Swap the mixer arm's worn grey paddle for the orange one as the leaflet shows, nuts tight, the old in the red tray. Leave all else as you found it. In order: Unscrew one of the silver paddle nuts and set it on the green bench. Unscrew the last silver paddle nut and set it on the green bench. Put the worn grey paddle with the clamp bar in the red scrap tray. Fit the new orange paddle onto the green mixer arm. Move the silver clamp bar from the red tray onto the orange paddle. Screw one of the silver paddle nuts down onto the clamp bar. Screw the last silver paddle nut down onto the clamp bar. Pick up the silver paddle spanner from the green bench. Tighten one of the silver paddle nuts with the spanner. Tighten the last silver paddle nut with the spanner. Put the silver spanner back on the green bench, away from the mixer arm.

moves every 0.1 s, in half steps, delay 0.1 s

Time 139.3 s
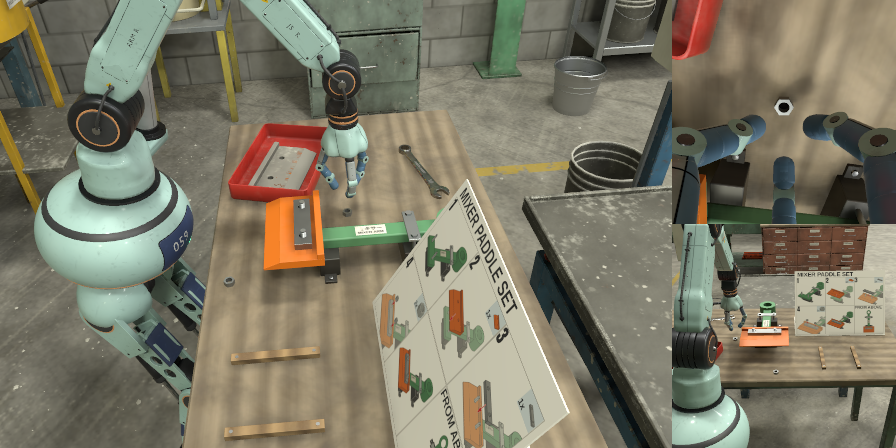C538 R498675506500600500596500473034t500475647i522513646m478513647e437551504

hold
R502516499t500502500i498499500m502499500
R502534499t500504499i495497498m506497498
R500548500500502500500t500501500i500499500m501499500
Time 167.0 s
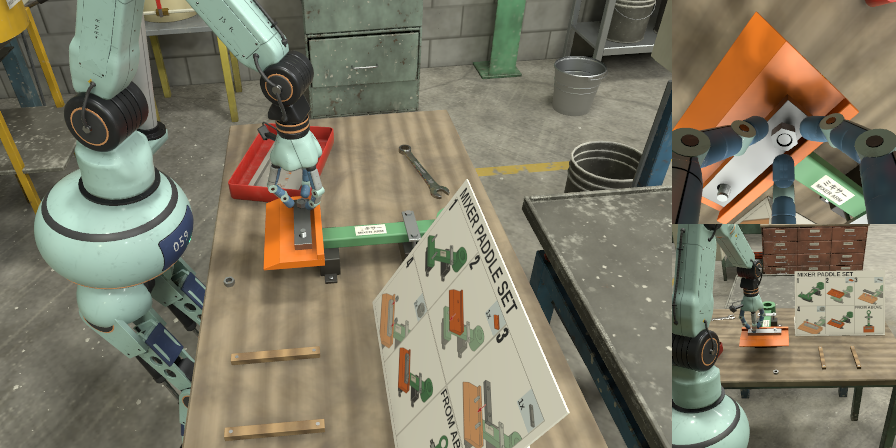C538 R476664480500600501590500545029t500478647i519511646m480511646e417540498

R500500500500396500500
R500500500499396498500
R500500500499394498500
R500500500500396500500
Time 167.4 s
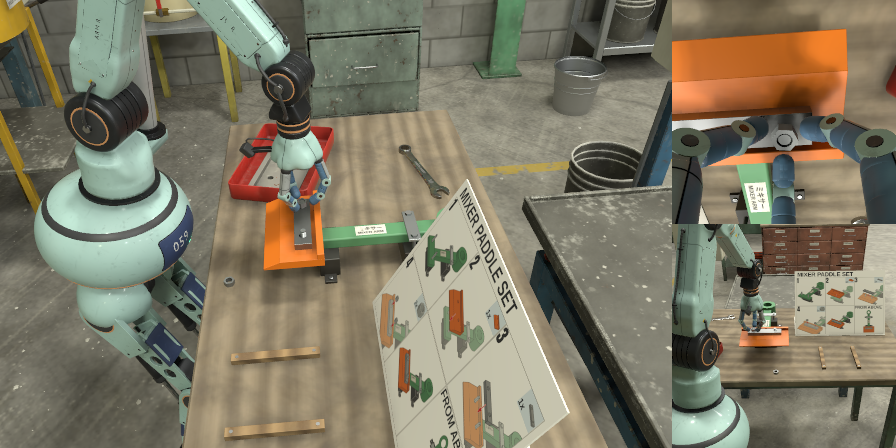C538 R476664480500600500541500591029t500478647i519511646m480511646e417540498

R500500500500396500500
R500500500499404498500
R500500500499440498500
hold
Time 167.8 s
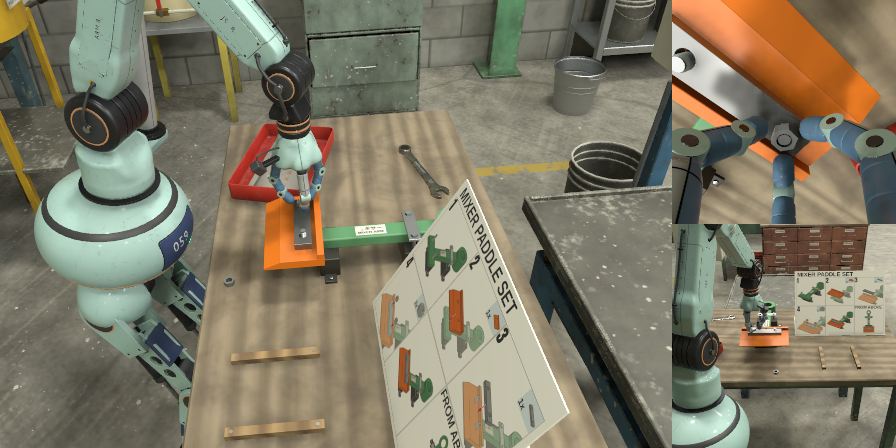C538 R476664480500600500467500595029t500478647i519511646m480511646e417540498

R500500500500496500500
hold
hold
Rt500505500i496498500m504498500
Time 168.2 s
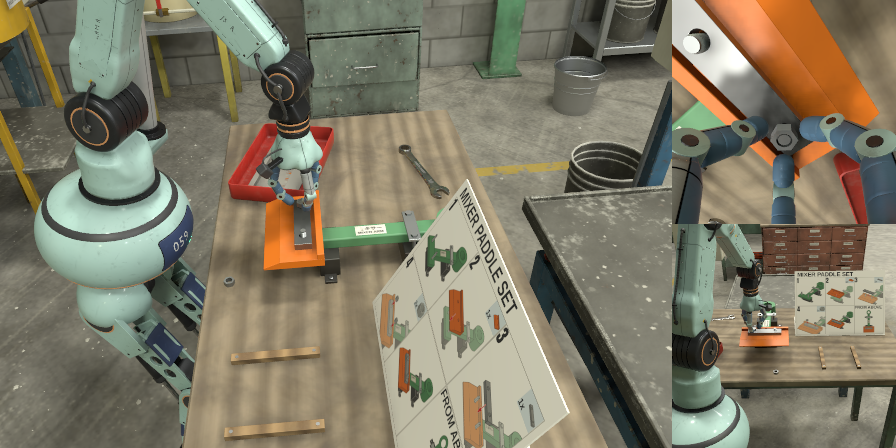C538 R476664480500600500458500591029t500478647i519511646m480511646e417540498

hold
Rt500505500i496497500
Rt500505500i496497500m504498500
Rt500505500i496497500
